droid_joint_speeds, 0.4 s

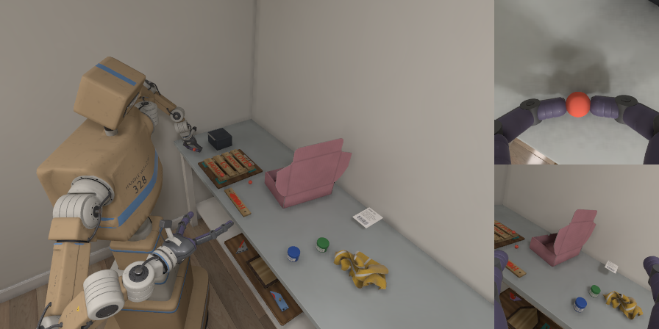R joints 7 55 34 128 -59 27 152, 371 -260 415, 51 86 -7, 83 -46 33, 126, tips 0 -74 146, 0 74 147. L joints 88 114 -130 114 -35 -35 -123, 125 641 13, 15 38 -91, 94 -35 0, 18, tips 0 19 130, 0 -16 130. Torso joints 527. Base. Camera 489 -800 1030, -2 79 -61, 100 5 3

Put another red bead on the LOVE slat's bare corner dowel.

[-0.02, -0.01, 0.00, 0.00, 0.00, 0.00, -0.02, 0.00, 0.000, 0.000, 0.000, 0.000, 0.000, 0.000, -0.08, 0.21, 1.02, 0.36, -1.03, 0.23, 0.21, 0.98, 0.000, 0.000, 0.000, 0.000, 0.000, 0.000, 0.007, 0.000, 0.000, 0.000]
